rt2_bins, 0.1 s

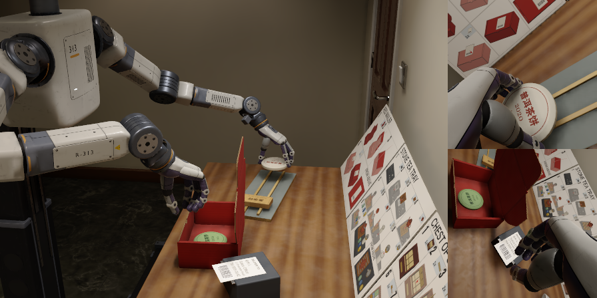R 447 -256 275, 0 0 -100, 57 82 0, 16, tips 15 31 124, 21 62 125, 4 62 125, -12 63 122, -28 65 109. L 593 518 75, -2 -10 -100, -99 16 0, 92, tips 15 5 125, 21 -103 125, 4 -101 126, -13 -99 122, -27 -98 106. Base. Camera 721 -1237 786, -17 92 -35, 99 17 -2

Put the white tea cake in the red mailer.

0 128 128 128 128 128 128 214 128 128 128 128 128 128 128 128 128 128 128 128 128 128 128 117 114 138 128 128 121 49 128 128 128 128 128 128 128 128 128 128 128 128 128 128 128 128 128 128
